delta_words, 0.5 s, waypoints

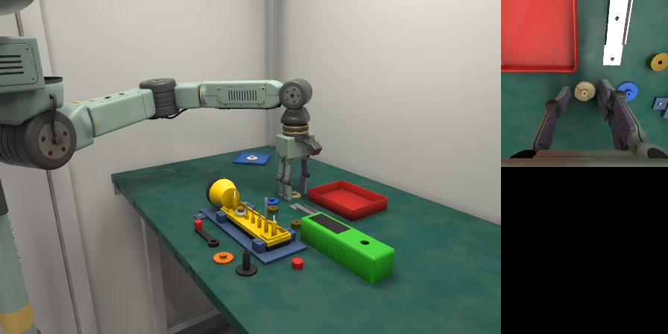R 109 358 894, 1 100 0, -84 0 -54, 48. Base. Camera 376, 0 31 95, 100 2 0

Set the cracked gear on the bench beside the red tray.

R left 8 up 33 away 22 ccw 1 open 1 B500500500
